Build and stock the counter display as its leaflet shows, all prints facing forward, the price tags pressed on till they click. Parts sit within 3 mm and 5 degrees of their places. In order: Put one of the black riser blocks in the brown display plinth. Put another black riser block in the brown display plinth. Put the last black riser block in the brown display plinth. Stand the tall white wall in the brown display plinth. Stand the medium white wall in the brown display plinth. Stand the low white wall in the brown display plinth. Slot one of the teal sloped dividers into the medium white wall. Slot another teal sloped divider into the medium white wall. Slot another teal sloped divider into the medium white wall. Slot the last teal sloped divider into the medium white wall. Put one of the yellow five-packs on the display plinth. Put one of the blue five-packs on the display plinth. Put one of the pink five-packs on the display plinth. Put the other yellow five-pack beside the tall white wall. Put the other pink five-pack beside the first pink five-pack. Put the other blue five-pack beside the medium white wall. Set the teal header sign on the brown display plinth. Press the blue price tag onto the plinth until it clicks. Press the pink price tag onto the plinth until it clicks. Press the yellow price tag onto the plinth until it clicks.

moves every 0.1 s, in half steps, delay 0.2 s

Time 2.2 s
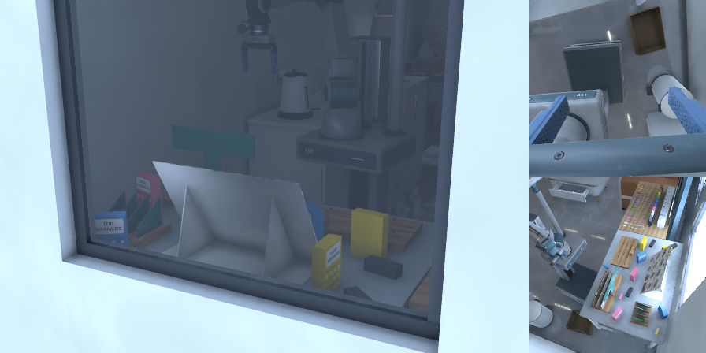C518 R497588840499600500419500559110e563523898

hold
R500494500
R500482500e500482500
R500466500e500464500
R500452500e500454500
R500448500e500456500
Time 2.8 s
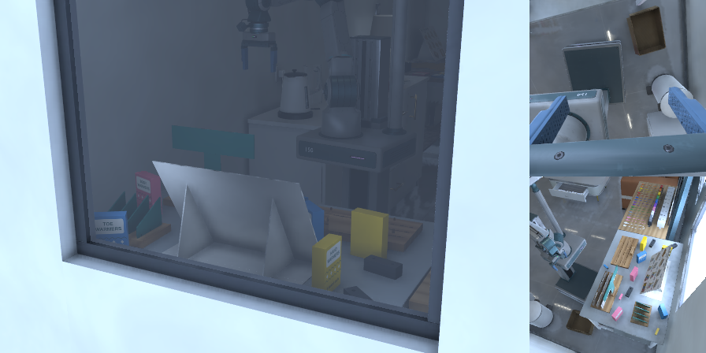C518 R497586840499600500419500559110e563522898

R500450500e500456500
R500454500e500456500
R500460500e500456500
R500470500e500456500
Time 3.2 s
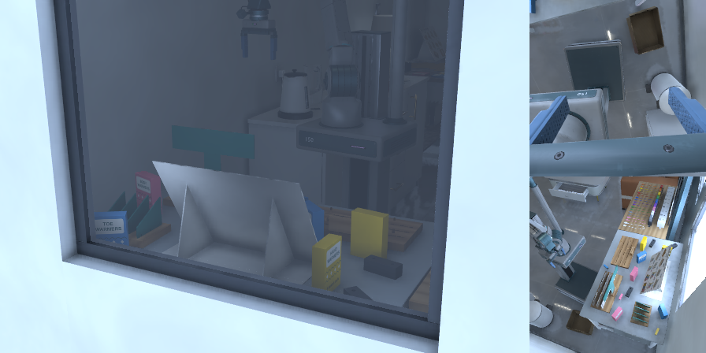C518 R497574840499600500419500559110e563513898

R500486500
hold
hold
hold
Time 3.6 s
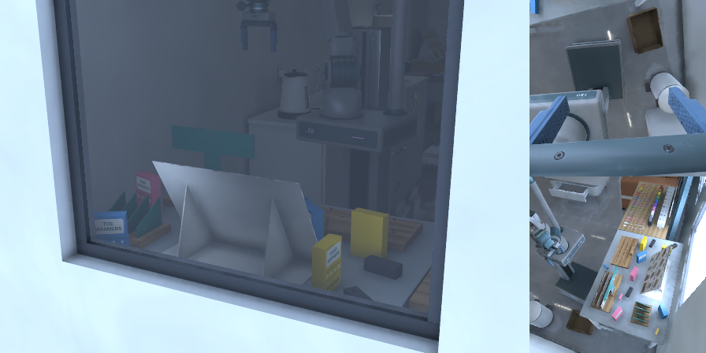C518 R497570840499600500419500559110e563504898

hold
B501500500
B508500500
B521500500
B536500500
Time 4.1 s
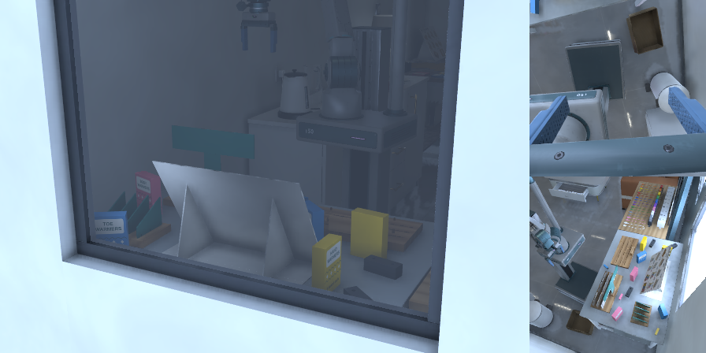C518 R497569840499600500419500559110e563505898

B549500500
B557500500
B560500500
B558500500
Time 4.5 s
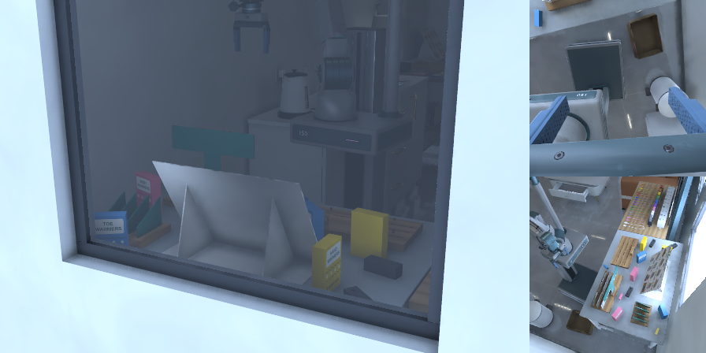C518 R489569829499600500419500559110e555505887

B552500500
B541500500
B527500500
B512500500
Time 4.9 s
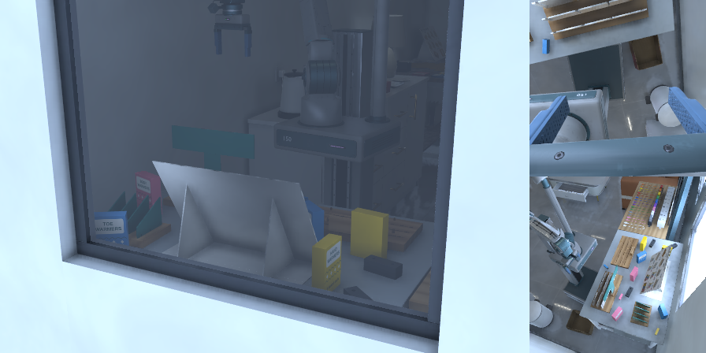C518 R475570809500600500419500559110e541505868

hold
hold
hold
hold
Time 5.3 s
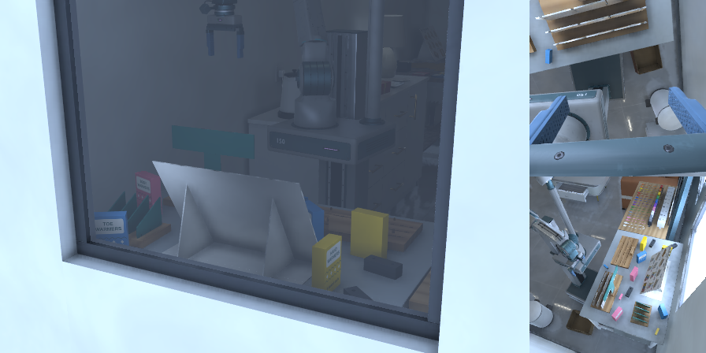C518 R471569803500600500419500559110e536505862

hold
hold
R496514479500502500460
R493530456500506498460
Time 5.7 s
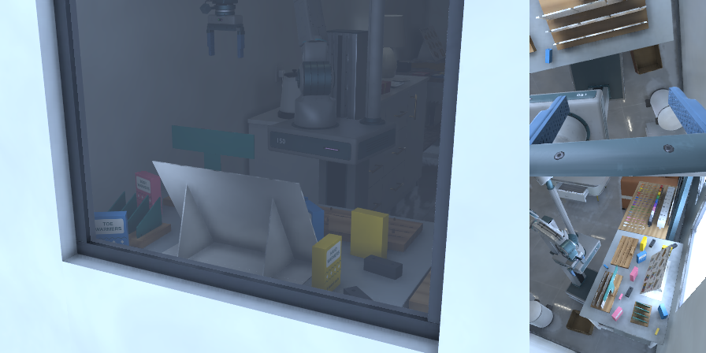C518 R471569804499600500419500559110e536505862

R487550428503516497460
R484560413505526497480
R486552425505524497500e495472372
R491536449502520498500e504484395
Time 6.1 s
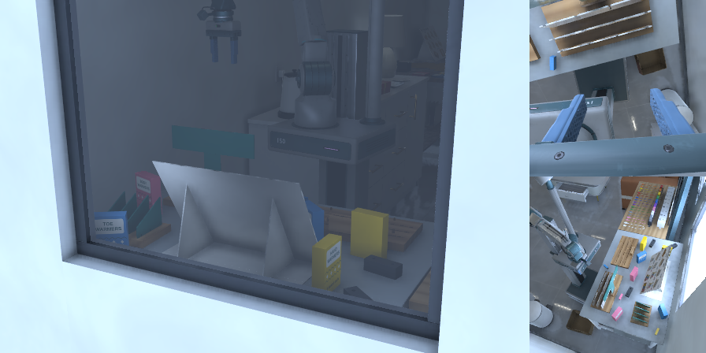C518 R469576795501600501423500563070e534501851

R493526466500516498500e526488379
R493522468500516498500e546496344
R492524459502514500500e543510341
R489530455502518498500e518524361
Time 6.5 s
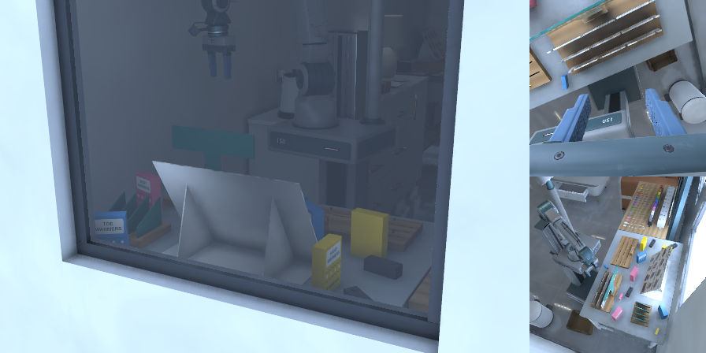C518 R467584783504600503433500575060e536496823

R483548435503530495500e495542354
R481568410504544493500e475560343
R481578391504550491500
R481578391504554489500
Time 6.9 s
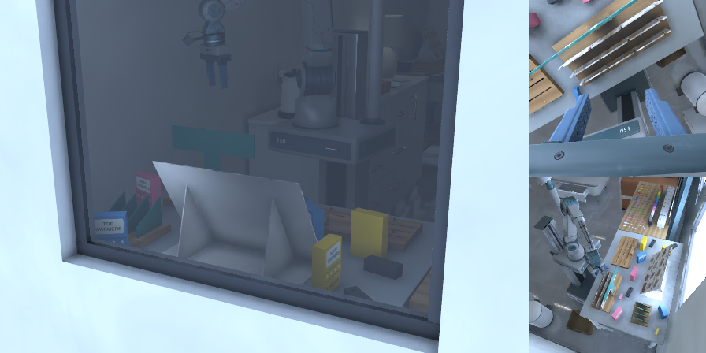C518 R465591773506600504446500584060e541501791

R481580398503556488500
R483586400500556490500
R486592405498554489500e457584423
R488600415498554489500
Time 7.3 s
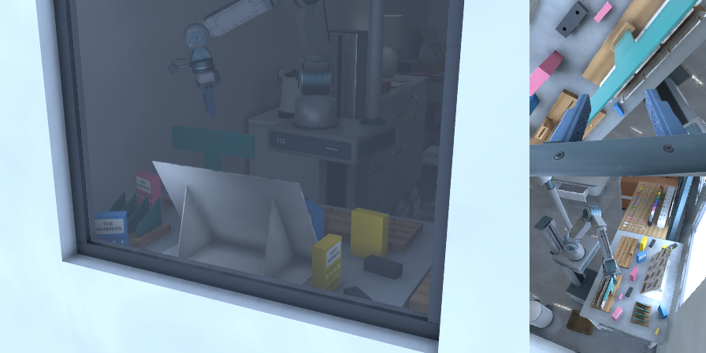C518 R461608750516599504482499598060e532518762

R487608426498552489500
R489614436496552489500
R492620451494550490500e461576463
R495624464495546493500e466576468
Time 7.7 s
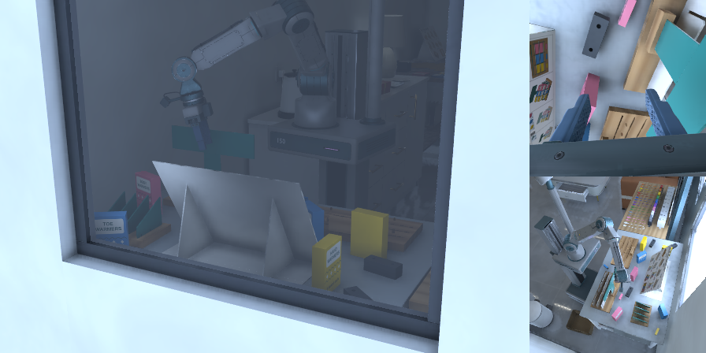C518 R458630732524597496520499598060e523536748

R499626475495540495500e467574474
R499620485495534495500e465570482
R499602494497524497500e470560487
R500576498498514500500e479544491
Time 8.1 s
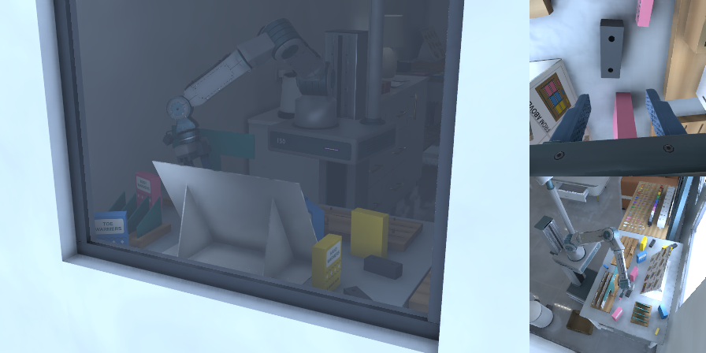C518 R457657723527595484552499586060e514553741

R502540498e489524496
Re498508498
hold
hold
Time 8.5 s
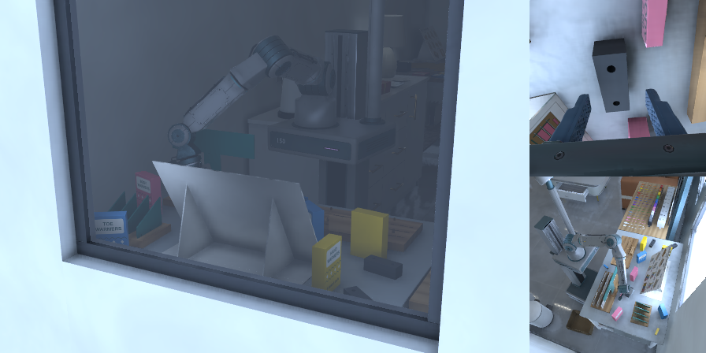C518 R457674723527594480561500579060e509563739

hold
R500502500
R498520498
R499538496498498500500
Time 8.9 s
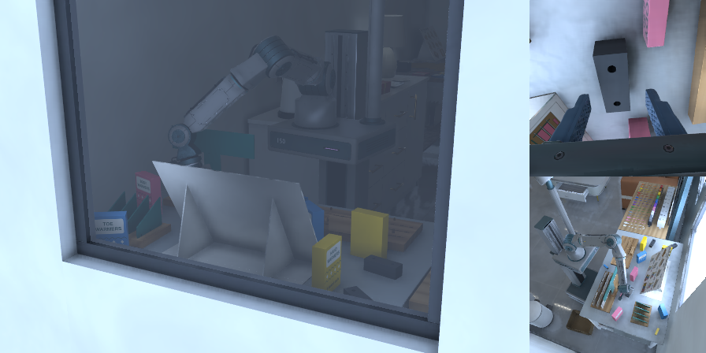C518 R457674722527594479561500579060e509563739

R498542498
R498530500
R500516500
hold
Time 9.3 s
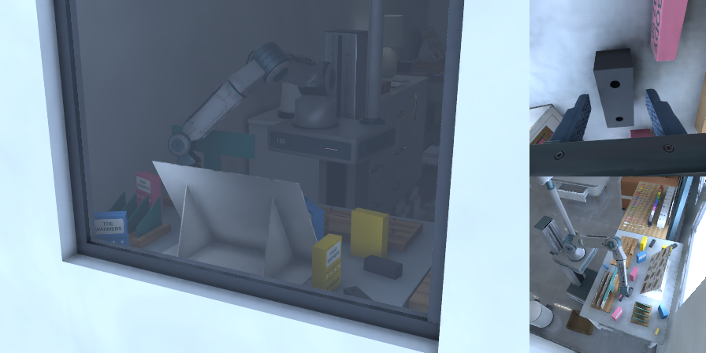C518 R456681722527594479561500580060e507567738

hold
R500498500500500500468
hold
R500500500
hold
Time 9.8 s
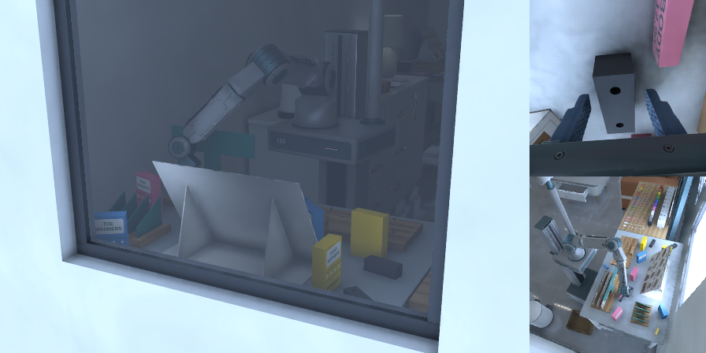C518 R456682722527594479561501580060e507569738

hold
R500500500500500500494
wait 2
R500474500500500500492
R502444500e520462502
R507410497500498500500e532442505
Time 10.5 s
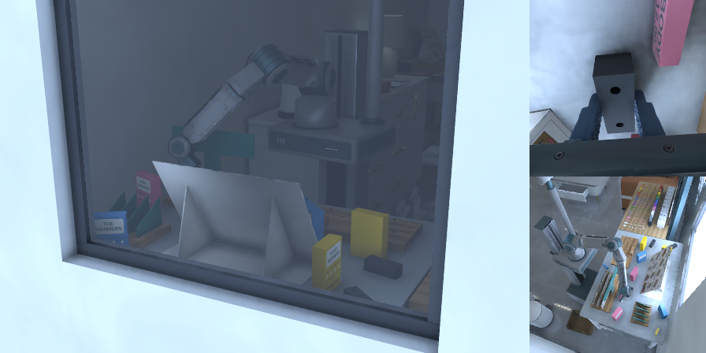C518 R456682722527594479561500580033e507568738

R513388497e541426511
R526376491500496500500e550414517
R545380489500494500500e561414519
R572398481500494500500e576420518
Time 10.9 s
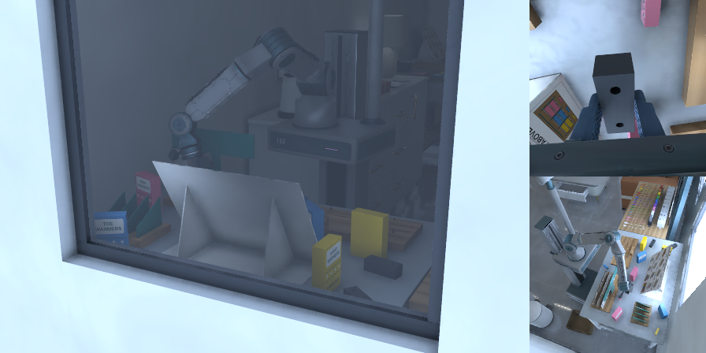C518 R458662721527594479560501580033e513557740

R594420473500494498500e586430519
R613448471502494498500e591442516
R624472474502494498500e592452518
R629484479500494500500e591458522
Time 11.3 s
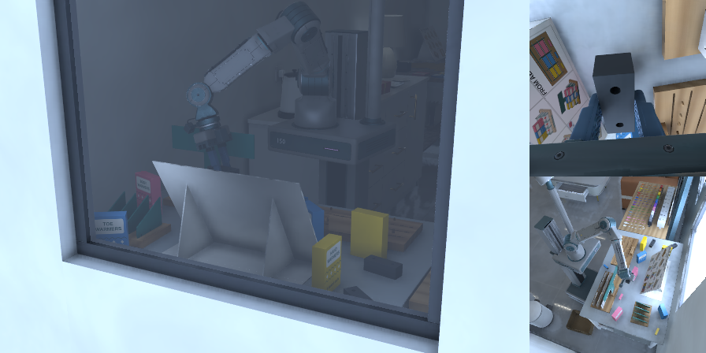C518 R475641717528594480557501582033e528539744

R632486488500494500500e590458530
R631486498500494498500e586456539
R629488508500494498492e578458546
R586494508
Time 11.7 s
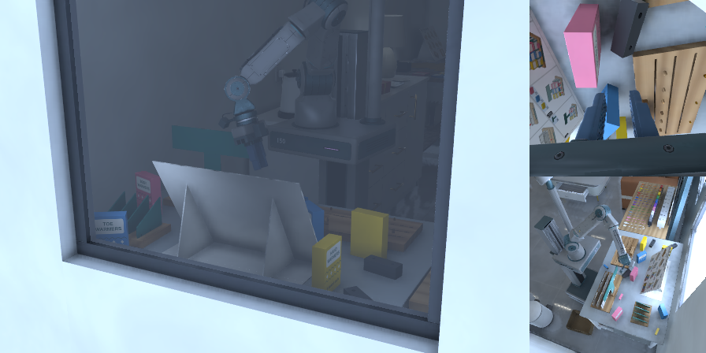C518 R503638713528594481553501585025e548530749

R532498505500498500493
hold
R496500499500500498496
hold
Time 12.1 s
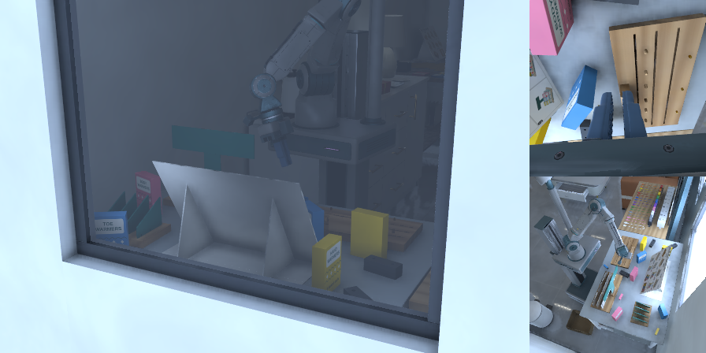C518 R517637714529594482551501586010e559524756

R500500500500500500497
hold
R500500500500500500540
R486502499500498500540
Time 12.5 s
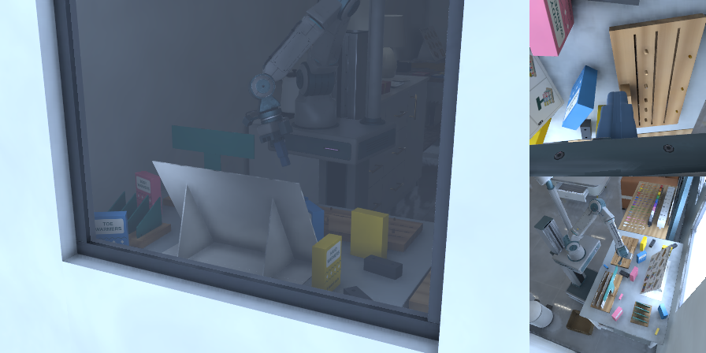C518 R517637714529594482551500586000e559524755

R462508494502494502540
R429518489505484507526
R403526485506472511500
R385534483506462518500
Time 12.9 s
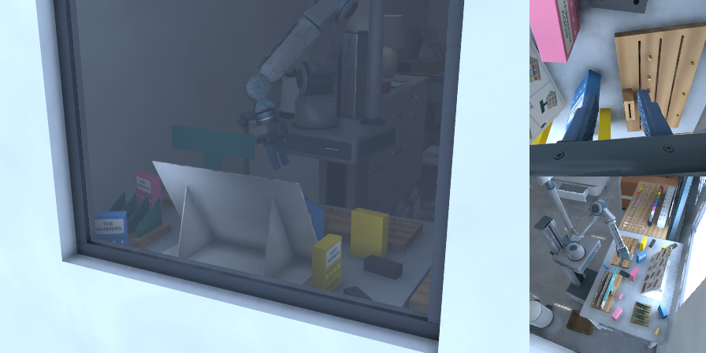C518 R512638713529594484548500588056e557525754

R379542482506454522500e446570447
R383554483505450524500e447576450
R389568484503450523500e448576458
R404584487501452523500
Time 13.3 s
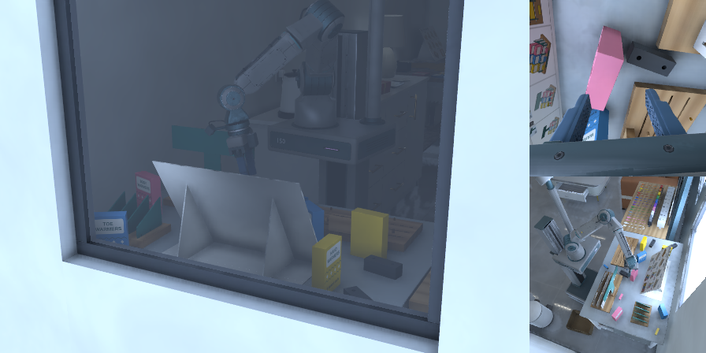C518 R487646710519598496520500598059e545538743

R423600489499456522500
R449598491498466518500
R475586494497478514500
R490556498496488507500e494534489
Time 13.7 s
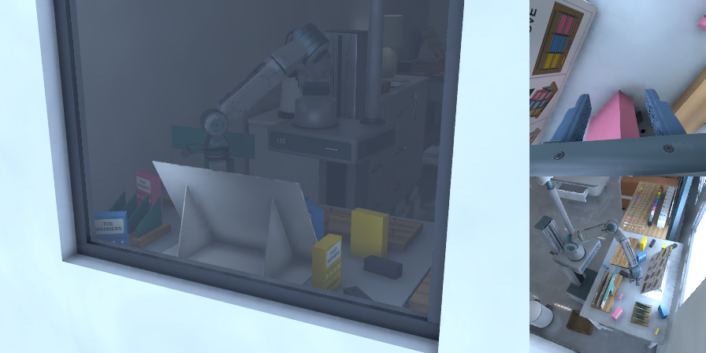C518 R469664707504600501487499599059e534554735

hold
R500504500
hold
R500500500500500500490
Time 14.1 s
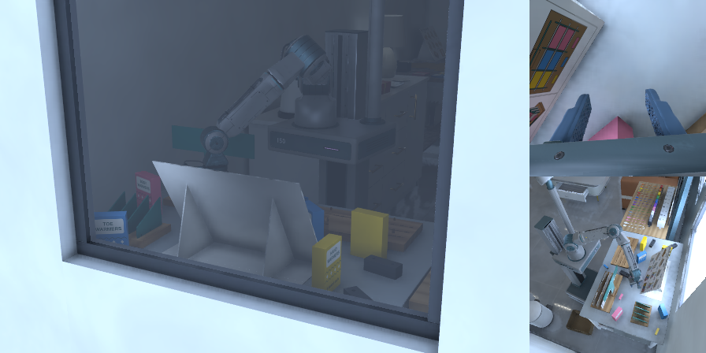C518 R466674706500600500479500598059e532562732

R502484500
R502460500
R510430500499492506500
R519406498497478516500
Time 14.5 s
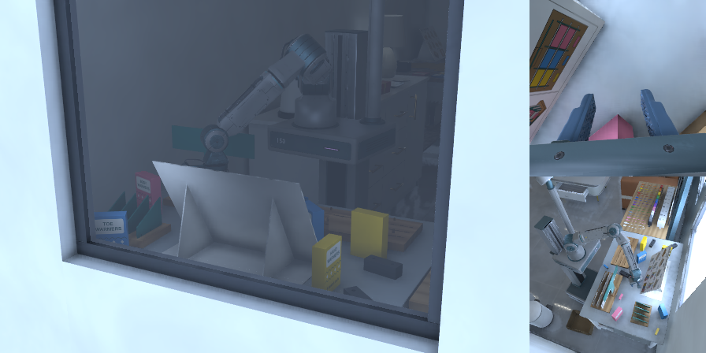C518 R467672706500600500479500598049e532561732

R544400495493462525500e584408537
R569412494487448534500e599398554
R592442493482442535500e583396569
R604472494479444532500e539402576
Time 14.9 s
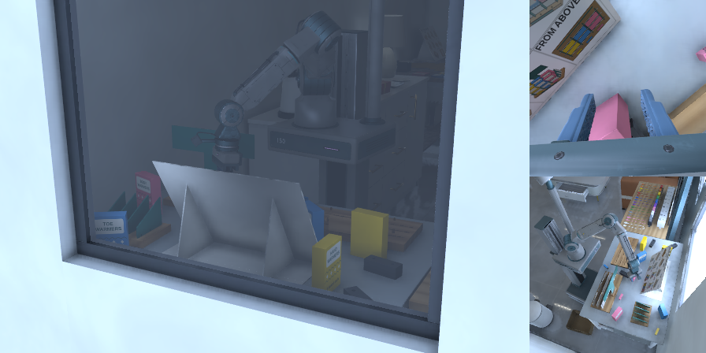C518 R473653706487599494460501592049e543546738

R597494496482454525500
R576508500490472516500
R559516501494486507500
R557520502497492503500
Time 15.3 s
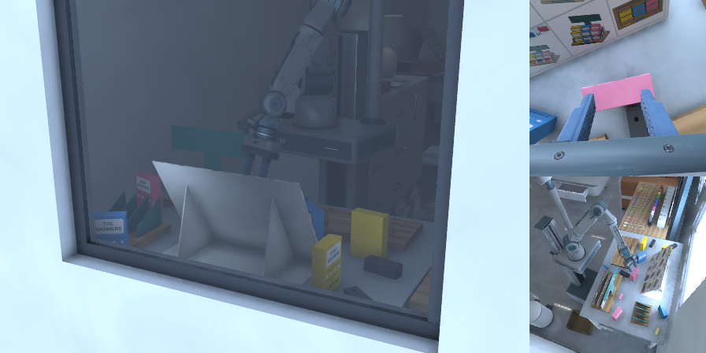C518 R494648705473592473429500571049e552525753

R555522510497494503500e424486520
R557546529e411508505
R546570545498498500500e407532486
R506582559e396550478
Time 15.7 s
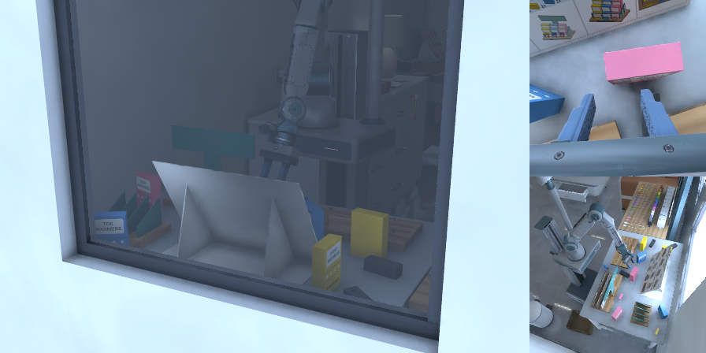C518 R506653706470590469426499567049e540520758

R468576563e386556486
R451562555e398550496
R457544540498500498500e426538502
R477522522e460520504
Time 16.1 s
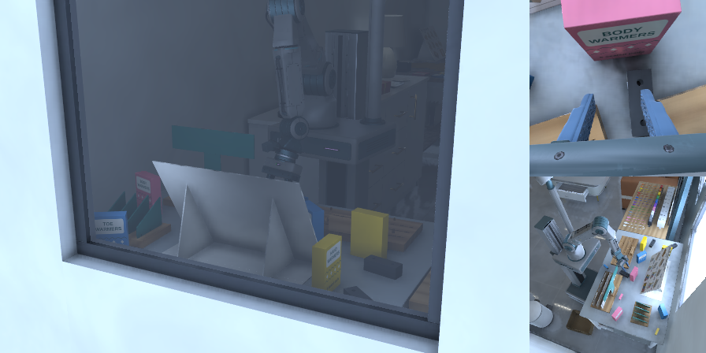C518 R505669718471590468425499566049e519529755

Re485506503
hold
R500500500
R498506498
